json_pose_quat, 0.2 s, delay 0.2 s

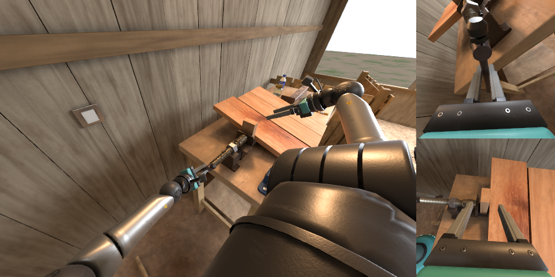R 219 -639 268, 79 -1 -62, -1 -100 1, 60. L 352 -349 55, 19 -88 -45, -75 17 -64, 15. Camera 68 -63 569, 52 -56 -64, -73 -68 0
{"right": {"position": [0.219, -0.639, 0.268], "rotation": [0.005, 0.899, -0.002, 0.438], "gripper": 0.060}, "left": {"position": [0.352, -0.349, 0.055], "rotation": [0.147, 0.402, -0.749, 0.506], "gripper": 0.015}}

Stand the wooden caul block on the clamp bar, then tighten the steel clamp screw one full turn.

{"right": {"position": [0.219, -0.638, 0.269], "rotation": [0.005, 0.899, -0.002, 0.437]}, "left": {"position": [0.363, -0.349, 0.068], "rotation": [0.059, 0.300, -0.791, 0.531], "gripper": 0.010}}
